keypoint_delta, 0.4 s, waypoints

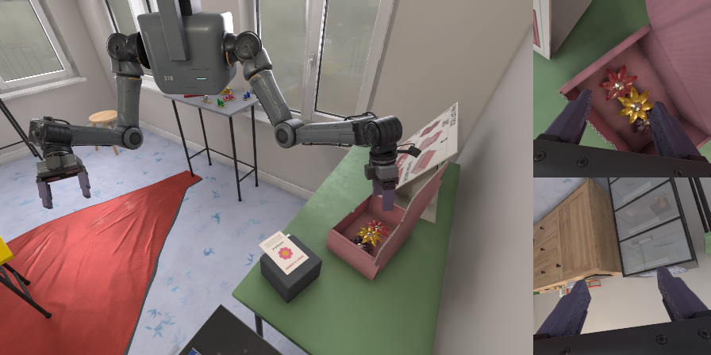R -571 458 503, 37 56 -74, 89 0 45, 82. L 335 497 527, 19 96 -19, -8 -17 -98, 72. Base. Camera 1420, -1 62 79, 100 2 0

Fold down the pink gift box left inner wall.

R500500500 L518494521463509514519494489 B500500500
